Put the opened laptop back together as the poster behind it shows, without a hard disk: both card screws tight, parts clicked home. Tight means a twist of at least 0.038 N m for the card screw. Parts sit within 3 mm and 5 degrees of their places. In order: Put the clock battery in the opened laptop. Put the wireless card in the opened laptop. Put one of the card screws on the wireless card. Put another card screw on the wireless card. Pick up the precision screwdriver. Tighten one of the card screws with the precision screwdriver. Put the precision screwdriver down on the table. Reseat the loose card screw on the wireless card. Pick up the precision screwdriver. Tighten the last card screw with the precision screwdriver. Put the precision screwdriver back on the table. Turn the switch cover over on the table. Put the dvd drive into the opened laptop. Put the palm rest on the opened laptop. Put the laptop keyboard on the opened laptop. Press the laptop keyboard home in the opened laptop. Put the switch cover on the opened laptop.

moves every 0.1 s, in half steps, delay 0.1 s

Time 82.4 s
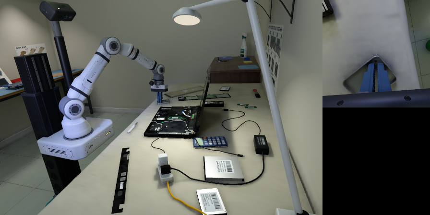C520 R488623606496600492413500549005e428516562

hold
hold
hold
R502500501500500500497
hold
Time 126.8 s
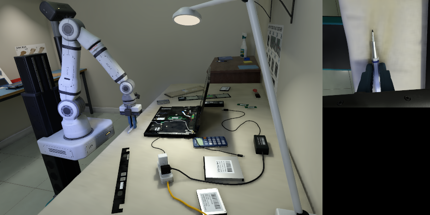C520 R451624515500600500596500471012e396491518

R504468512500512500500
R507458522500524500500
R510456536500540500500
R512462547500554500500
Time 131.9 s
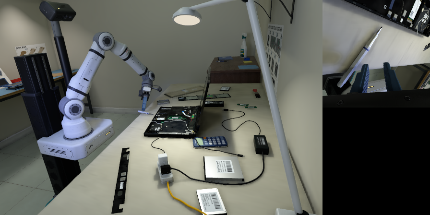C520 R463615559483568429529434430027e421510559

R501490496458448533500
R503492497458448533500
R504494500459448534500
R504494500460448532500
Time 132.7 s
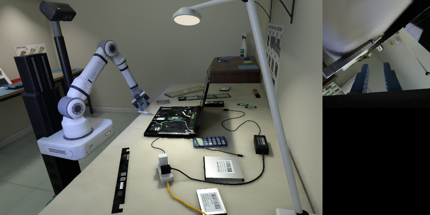C520 R465612558531517406583447518027e419521578

R505502508461450530500
R507508509463450531500
R505514508465454530500
R503522510472462524500
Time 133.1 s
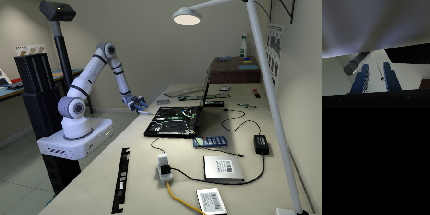C520 R466613560562502421577478560027e415523583

R502530507479472516500
R500532504488484510500
R501528503
R500520500499498502500
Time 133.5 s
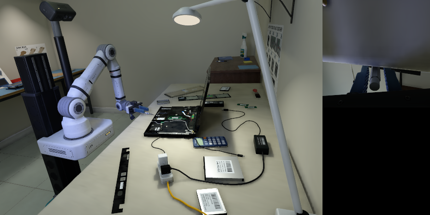C520 R467620562577500437563500577027e415528588

R501514498
R500506500
R500506500
hold
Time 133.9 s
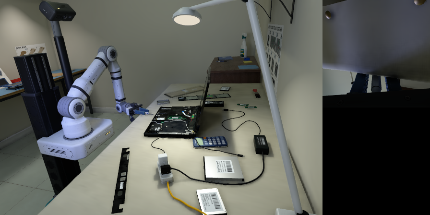C520 R467621562578500437563499578027e416529589

hold
R500502500
R500500500499500502474
hold
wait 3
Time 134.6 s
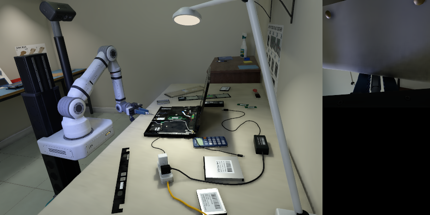C520 R467621562578501437563500578012e415529588

hold
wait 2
R498492499
R501484498498502499500
R504470495497506503500
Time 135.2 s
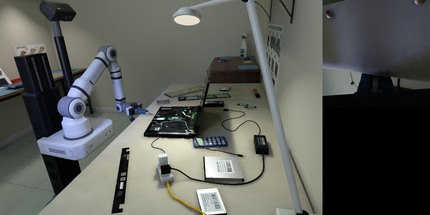C520 R467621562578501437563500578012e415529588

R506458489496512511500
R510450480494522521500
R514450473490532533500
R518458470490540543500
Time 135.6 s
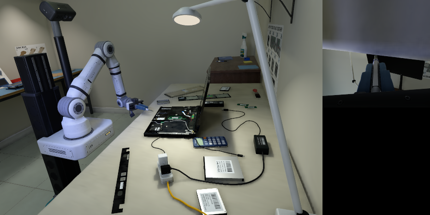C520 R468611559569506428571511569012e414518578

R516466468494542549500
R516472468501540554500
R516476468507536556500
R518480468514532559500
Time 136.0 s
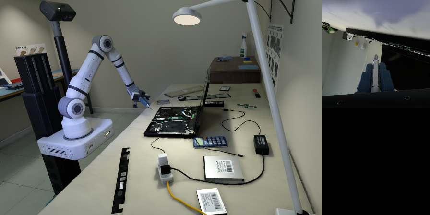C520 R472604552539525411579541546012e416511566

R519482471522528560500
R519484471531522559500
R521486472538516557500
R523488472545510551500
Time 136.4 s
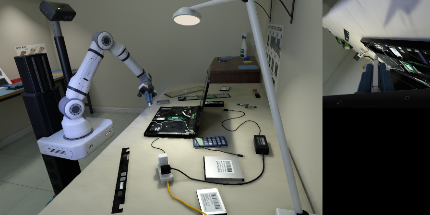C520 R476601545505551414563565542012e420507554

R526490476550504544500
R527490478555496536500
R529492479558492528500
R532492478559486518500
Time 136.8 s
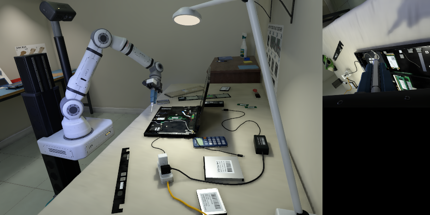C520 R481599541485575435545564563012e421504544

R534494479559480509500
R536494477558476498500
R538496478555474491500
R539500476549474484500
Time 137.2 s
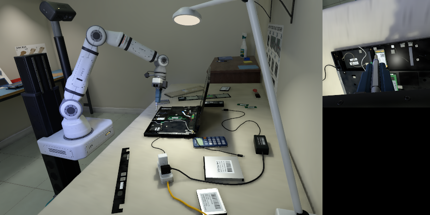C520 R488598536484594471531533589012e418500532

R536504479539476481500
R528504483525482484500
R519502488512490490500
R508502495504496495500
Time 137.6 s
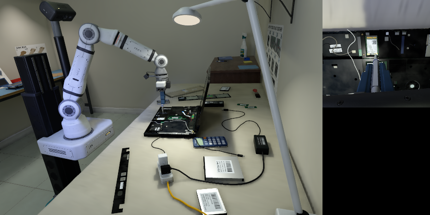C520 R495598532498600498517503599012e415498524

R501500498501498498500
hold
R500500500
hold
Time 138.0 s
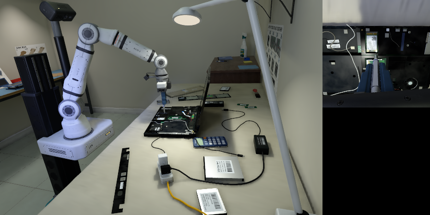C520 R497599531500600500514500599012e414497524

R500504500
R500508500
R499514502
R499518502
R500518500
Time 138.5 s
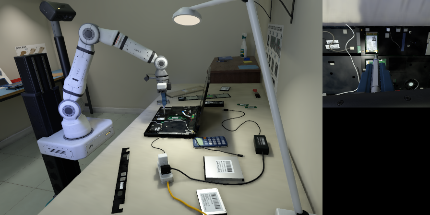C520 R497601531500600500515500599012e415498524

R500514500502500501500
R500508500
R500504500
hold
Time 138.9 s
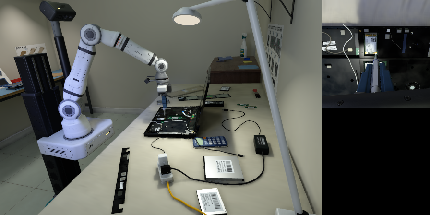C520 R497604531500600500515500599012e417498524

hold
R500508500
R500512500500508500500
R499512497500548500500
R498512495500594500500
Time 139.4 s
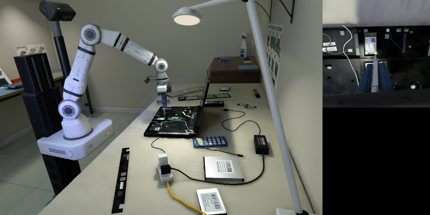C520 R497604531500600500528500596012e417498524

R496512494500618500500
R495512496499622502500
R493512495499622502500
R493512497499622502500
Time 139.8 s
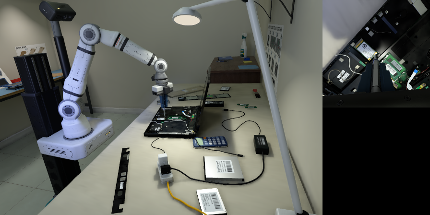C520 R496604530500600500587500550012e416498524

R492512499501622503500
R491512501501622503500
R492512503501622503500
R492512503501622503500
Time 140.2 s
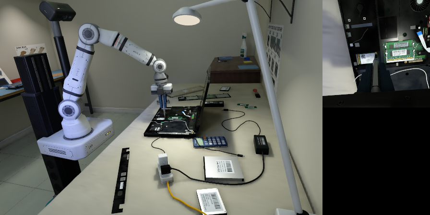C520 R495604530501600500593499464012e415498523

R493512506501622503500
R495512507501624503500
R497512507501624503500
R497512507502622501500
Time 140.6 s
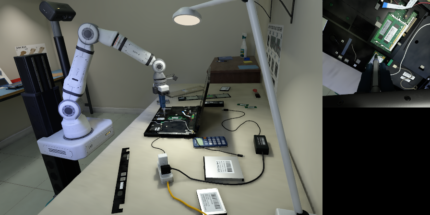C520 R494604531501600499519499402012e414497524

R499512508502622501500
R501512509502622501500
R503512508502622501500
R504512506504622501500
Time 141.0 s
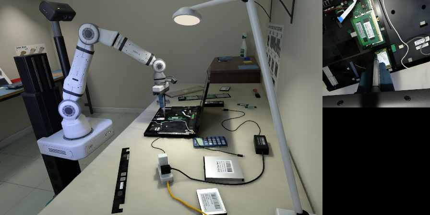C520 R494604532501600499444499417012e415497524

R505512504504622501500
R507512505502622501500
R507512503502622501500
R506512500503622499500
